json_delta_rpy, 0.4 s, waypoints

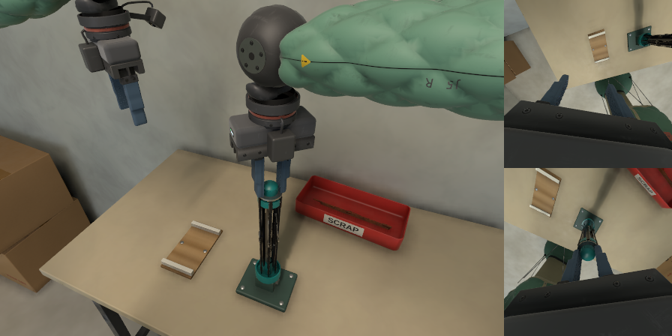R 600 59 1022, -1 0 -100, 78 -62 0, 26. L 561 323 1101, 0 0 -100, -32 -95 0, 70. Camera 295 -122 1322, 65 46 -60, 57 -82 -2

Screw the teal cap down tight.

{"right": {"position": {"x": 1.1, "y": -0.3, "z": -0.1}, "rotation": {"roll": 0.0, "pitch": 0.0, "yaw": -1.7}, "grip": 0.41}, "left": {"position": {"x": 0.2, "y": 0.1, "z": -0.1}, "rotation": {"roll": 0.1, "pitch": 0.0, "yaw": 0.0}}}
